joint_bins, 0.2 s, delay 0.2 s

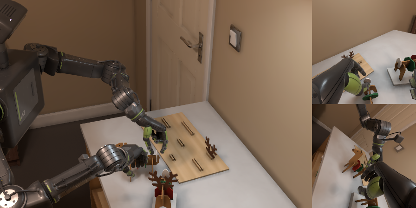R joints 62 47 -58 97 103 -58 -56, 505 -112 937, 24 24 -94, 0 97 25, 22, tips 15 28 124, 21 65 125, 4 65 125, -12 66 122, -28 68 109. L joints 69 27 -73 103 33 -80 100, 561 25 918, 16 -38 -91, -94 -35 -2, 11, tips 15 -28 124, 15 -64 125, 6 -44 71, -10 -41 62, -22 -41 55. Torso joints 383. Base. Camera 793 -1266 1947, -15 83 -53, 98 19 1

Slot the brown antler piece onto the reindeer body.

128 128 128 128 128 128 128 58 128 128 128 128 128 128 128 128 128 128 128 128 128 128 128 129 128 129 128 129 127 127 23 128 128 128 128 128 128 128 128 128 128 129 128 128 129 129 128 128 128 128
